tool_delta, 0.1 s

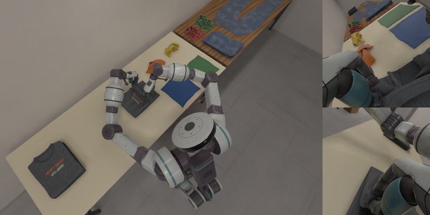R -76 1263 721, -3 100 -3, -68 -4 -73, 1, tips 22 49 151, 30 71 154, 6 70 153. L -219 1266 852, 2 100 2, -68 3 -73, 0, tips 22 -50 151, 29 -69 154, 6 -69 153. Base. Camera 2178, 2 90 43, 100 -2 0

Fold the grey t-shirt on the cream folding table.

R500489522500500500499t501506498i500496499m501498499 L500491523500500500500t500494498i500505498m500500500 B500500500
